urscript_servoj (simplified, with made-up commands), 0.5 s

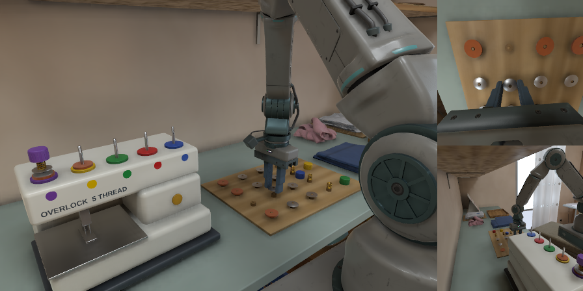R joints 8 40 -21 115 29 29 36, 477 -186 42, 1 1 -100, 100 8 1, 29. Torso joints 536. Base. Camera -44 329 418, 79 -51 -34, -55 -83 -2
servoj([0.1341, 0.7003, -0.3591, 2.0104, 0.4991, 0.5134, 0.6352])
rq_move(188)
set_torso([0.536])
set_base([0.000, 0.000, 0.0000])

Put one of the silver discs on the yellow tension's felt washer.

servoj([-0.1145, 0.4883, -0.4934, 2.0540, 0.3740, 0.6814, 0.8674])
rq_move(208)
